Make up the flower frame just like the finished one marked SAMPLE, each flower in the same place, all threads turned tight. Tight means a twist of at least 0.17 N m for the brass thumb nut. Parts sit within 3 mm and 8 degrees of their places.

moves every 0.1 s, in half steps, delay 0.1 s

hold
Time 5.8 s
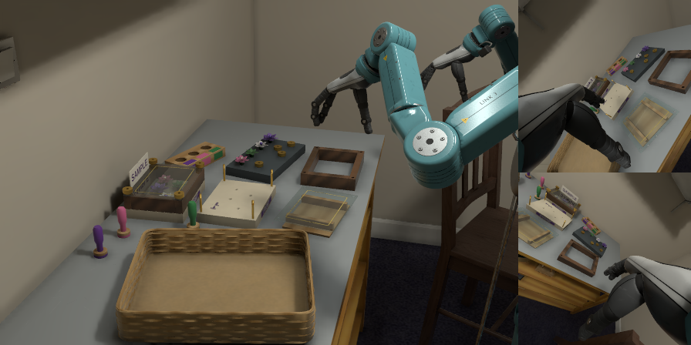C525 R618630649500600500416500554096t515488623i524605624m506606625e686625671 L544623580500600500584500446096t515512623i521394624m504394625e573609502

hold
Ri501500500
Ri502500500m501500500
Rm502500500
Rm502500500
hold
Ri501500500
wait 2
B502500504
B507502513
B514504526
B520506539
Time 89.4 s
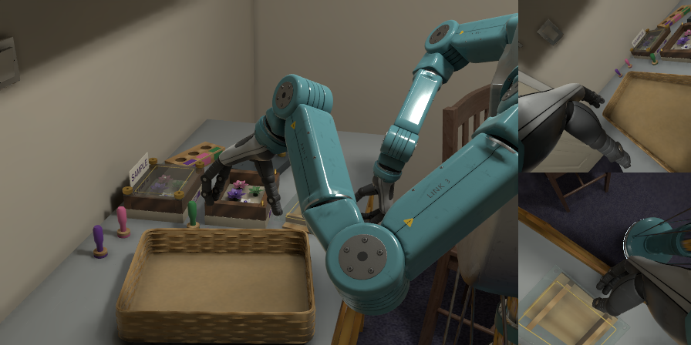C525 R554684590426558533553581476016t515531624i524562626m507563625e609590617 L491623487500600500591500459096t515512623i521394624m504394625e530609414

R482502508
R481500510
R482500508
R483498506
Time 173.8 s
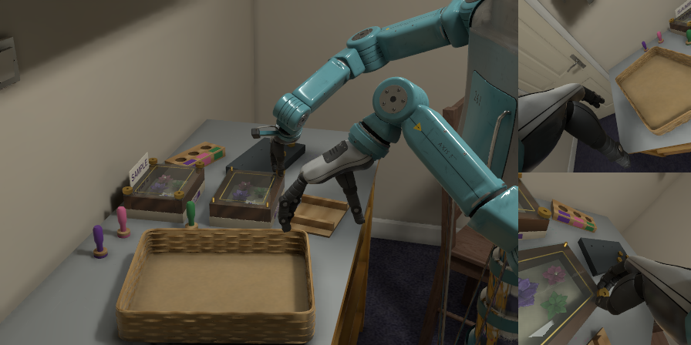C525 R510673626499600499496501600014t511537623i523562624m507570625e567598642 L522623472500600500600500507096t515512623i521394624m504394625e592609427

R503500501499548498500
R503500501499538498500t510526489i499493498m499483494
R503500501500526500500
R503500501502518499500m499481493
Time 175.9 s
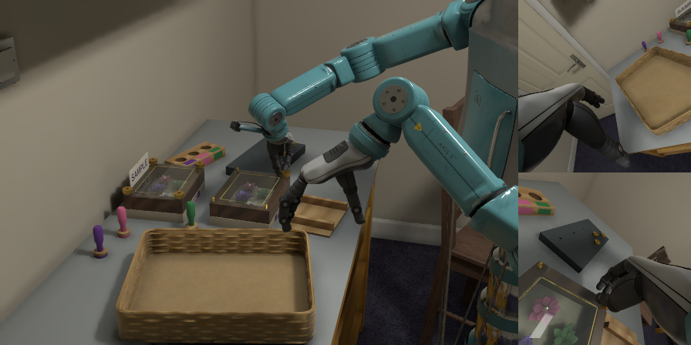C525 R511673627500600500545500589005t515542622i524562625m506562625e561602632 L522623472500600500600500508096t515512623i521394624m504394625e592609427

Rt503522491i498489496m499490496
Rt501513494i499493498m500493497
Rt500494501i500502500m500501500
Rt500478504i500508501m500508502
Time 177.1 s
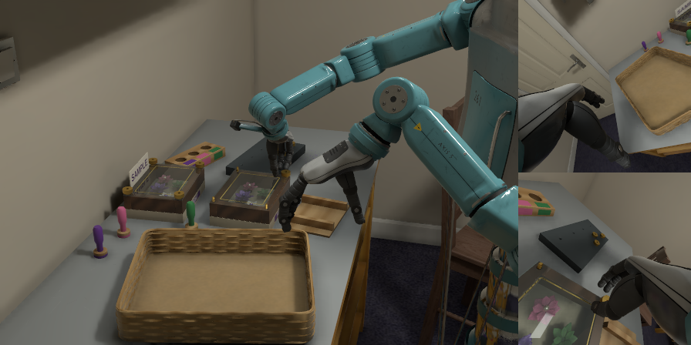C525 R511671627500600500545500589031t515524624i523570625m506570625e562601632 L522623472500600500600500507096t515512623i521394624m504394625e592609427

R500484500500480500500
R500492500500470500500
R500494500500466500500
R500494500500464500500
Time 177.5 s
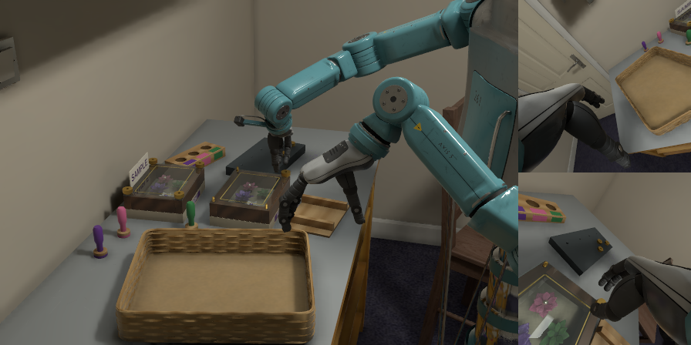C525 R511668627499600500529500596035t515522624i523572625m506572625e563599636 L522623472500600500600500507096t515512623i521394624m504394625e592609427

R500494500500464500500
R500494500500464500500
R500492500500464500500
R500492500499464498500
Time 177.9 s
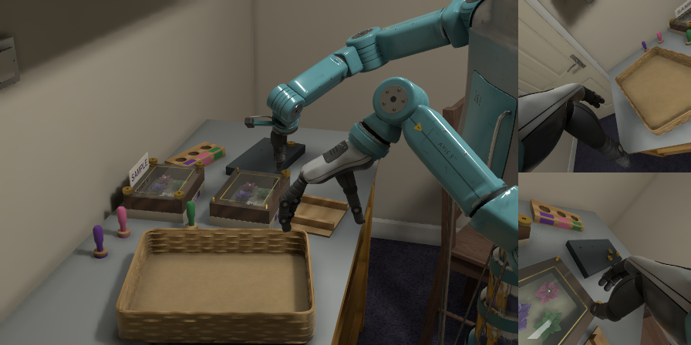C525 R511666627499600500503500600035t515522624i523572625m506572625e566598642 L522623472500600500600500507096t515512623i521394624m504394625e592609427

R500494500499464498500e513482525
R500494500500464500500
R500492500500464500500
R500494500500464500500
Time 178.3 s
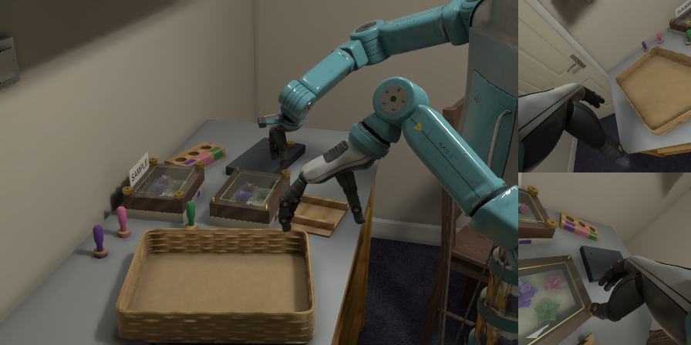C525 R511665627500600500476500597035t515522624i523572625m506572625e569595647 L522623472500600500600500507096t515512623i521394624m504394625e592609427

R500494500500464500500
R500492500500462500500
R500492500498462501500
R500494500498464501500
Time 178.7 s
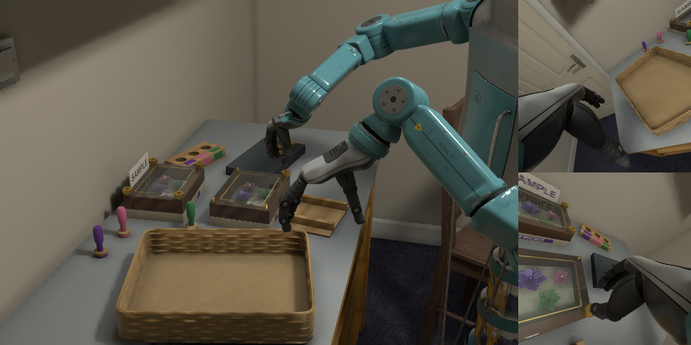C525 R510663627500600500447500585035t515522624i523572625m506572625e574591653 L522623472500600500600500507096t515512623i521394624m504394625e592609427

R501494502500464500500
R500492500499464498500
R498492501500466500500
R500494500500472500500
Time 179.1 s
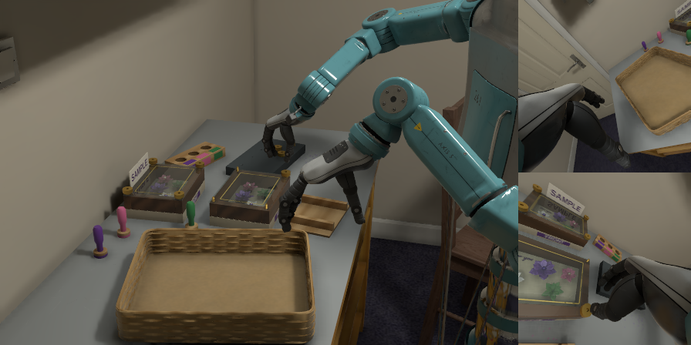C525 R511662627500600500429500571035t515522624i523572625m506572625e578589657 L522623472500600500600500507096t515512623i521394624m504394625e592609427

R500496500500480500500e510486512
R500498500500488500500
hold
hold
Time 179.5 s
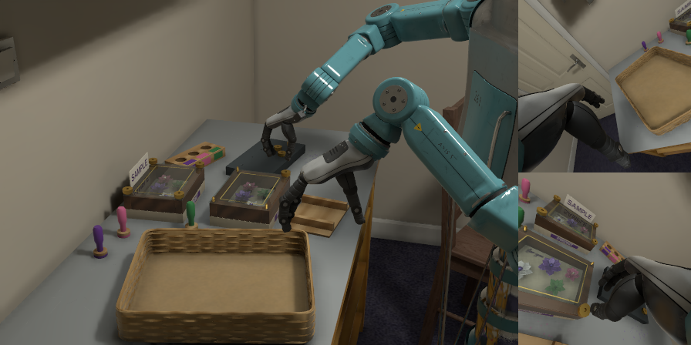C525 R511661627500600501420500561035t515522624i523572625m506572625e580587659 L522623472500600500600500507096t515512623i521394624m504394625e592609427

R510514494t500501500m500498499
R520528487m500499499
R524534485t501508499i500497500m500496499
R519532488t500501500i500499500m500499500
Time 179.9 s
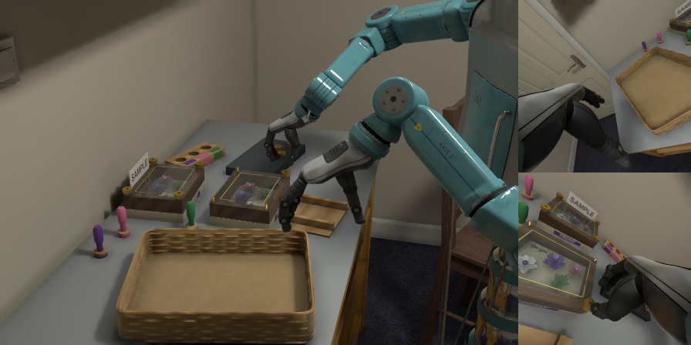C525 R513665625500600500421500561034t515523624i523572625m506571625e580588659 L522623472500600500600500507096t515512623i521394624m504394625e592609427

R510530494t501504500i500498500m500499500
R503524498t501514497i499493499m500493499
R502514499t500501500i500499500m500500501
Rt500509498i500495499m500495499
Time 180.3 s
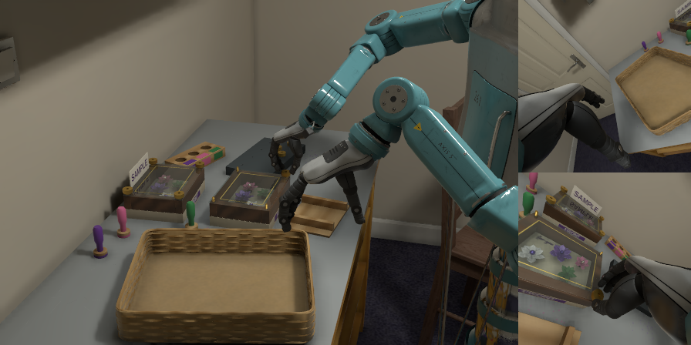C525 R515671624500600501421500561019t516532623i523567625m506566624e580591658 L522623472500600500600500507096t515512623i521394624m504394625e592609427

Rt499491502i501502501m500503501
Rt500497502i501500501m500498501
Rt500499502i500497501m500497501
Rt500504500i500495500
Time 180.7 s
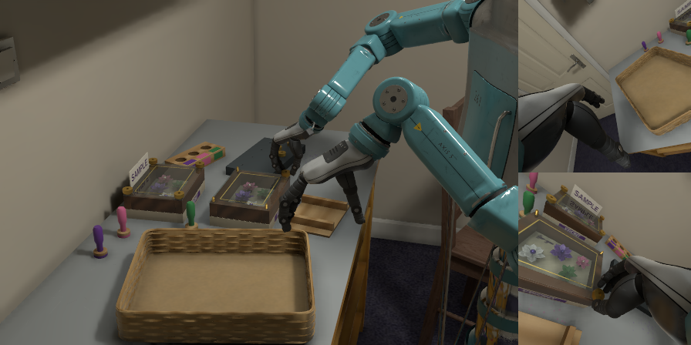C525 R515671624500600500421500561024t515528624i524567626m506566625e580592658 L522623472500600500600500507096t515512623i521394624m504394625e592609427

Rt500506500i500494500m500499500
Rt500505500i500499500
Rt500504499i499496499m500496499
Rt500506498i499495498m500495498
Rt500507498i499493498m500493498
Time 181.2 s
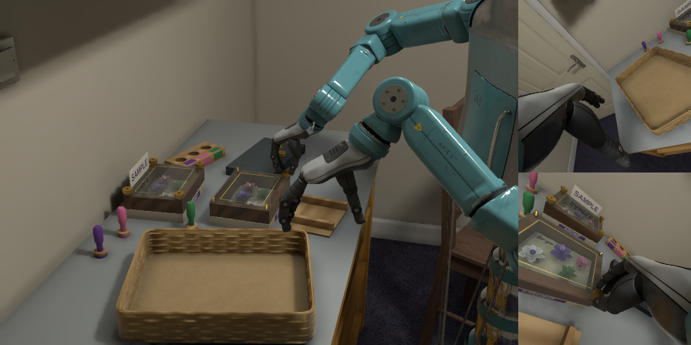C525 R515671624500600500421500561016t515533625i524564626m506564626e580591658 L523623472500600500600500507096t515512623i521394624m504394625e592609427

hold
Ri500496499
Ri500497499
R502504499499504498500t501505498i500497499
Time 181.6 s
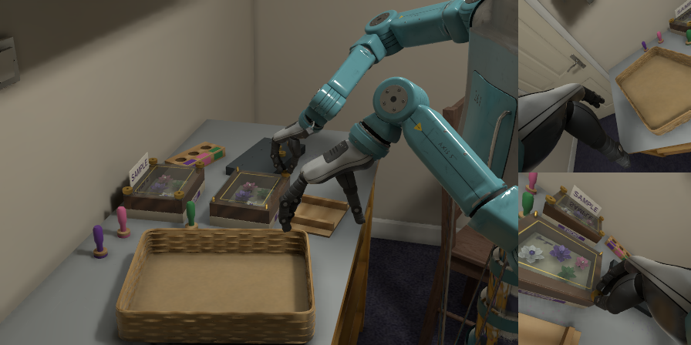C525 R515670624500600501421499561010t515537624i524560625m506563626e580591658 L523623472500600500600500507096t515512623i521394624m504394625e592609427

R501506497499522498500t501506498m500494498
R501508497500544500500t501506498i499497499
R502510496500556500500t502507498i499497499m500493497e471520469
R503512498500558500500i499496499e468518464
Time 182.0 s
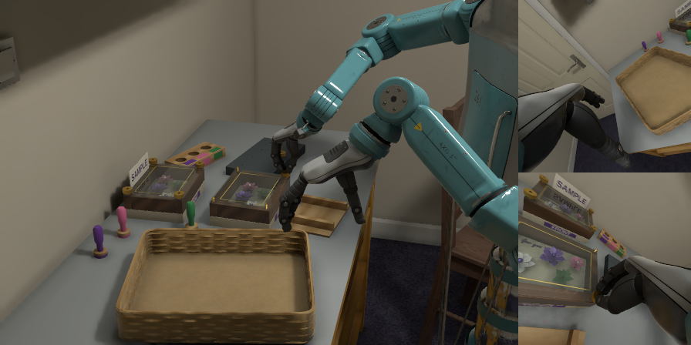C525 R515670624499600500435499576007t513538623i524558624m507563626e578593656 L523623472500600500600500508096t515512623i521394624m504394625e592609427

R503512498499558498500t504508497
R503514498499558498500t505509497m499491497
R503514498499554498500t506510497i499496499
R505514497501548497500t506512497i499496499m499490497
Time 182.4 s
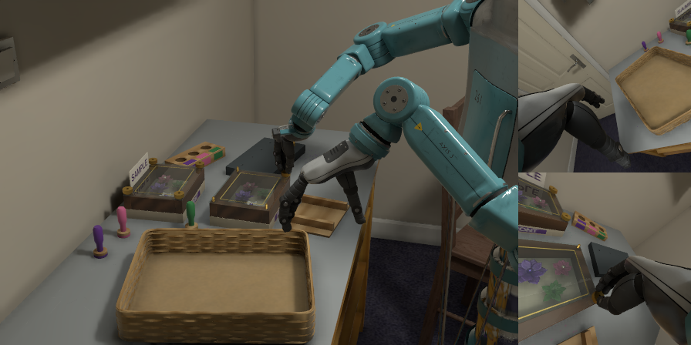C525 R514670624499600500471500596007t510538623i524557624m507563625e572597648 L523623472500600500600500508096t515512623i521394624m504394625e592609427

R508514497501534497500t507512496i499496499m499490496
R508514497499522498500t507513495i499495498
R508514497498516497500
R508514497498514497500t508515494i498494498m498488495
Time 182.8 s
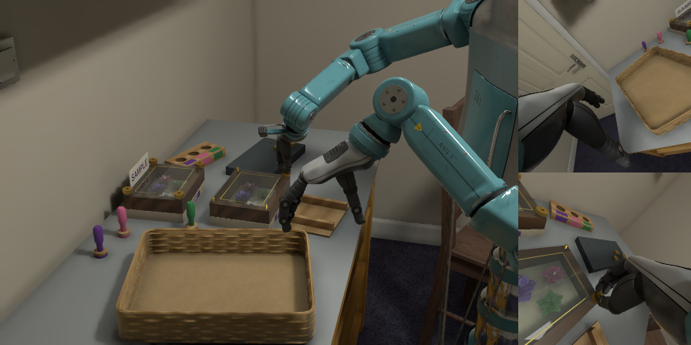C525 R514670624499600501493499600006t509539622i524557624m507564626e569599644 L523623472500600500600500507096t515512623i521394624m504394625e592609427

R508514497499514498500
R508514497499514498500t508517494m499487495
R508514497498512497500
R508514497498512497500t509518493i498493497m499486495
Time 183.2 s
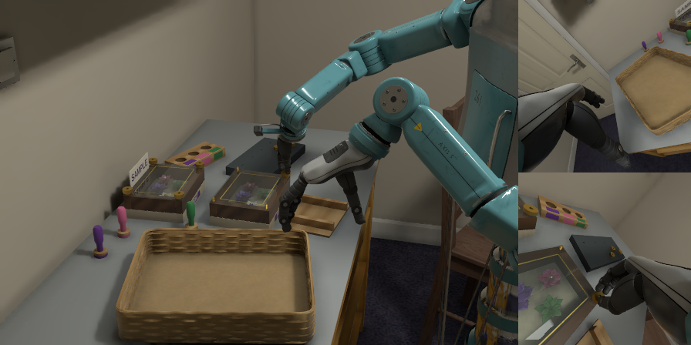C525 R514670624499600501502499600006t508539622i524556624m507564625e568600642 L523623472500600500600500507096t515512623i521394624m504394625e592609427

R508514497499512498500t509519492i498492497
R507514496499512498500t509520491m498485494
R507514496498512497500
R507512496498514497500t510522490i497491496
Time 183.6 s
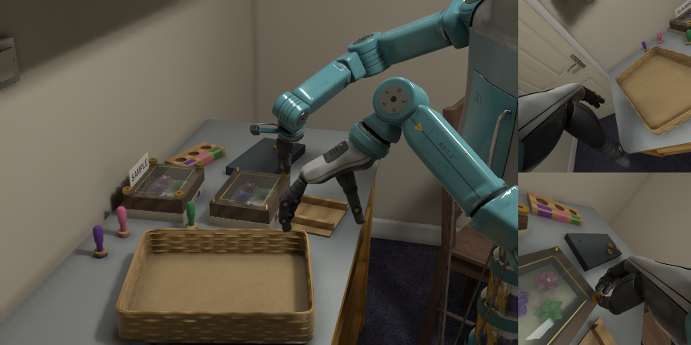C525 R514670624499600501510499600005t508539622i524556624m506563625e567601641 L523623472500600500600500507096t515512623i521394624m504394625e592609427

R507512496499522498500t510523490m499484494
R507512496499530498500e488506481
R507512496499534498500
R507512496499534498500
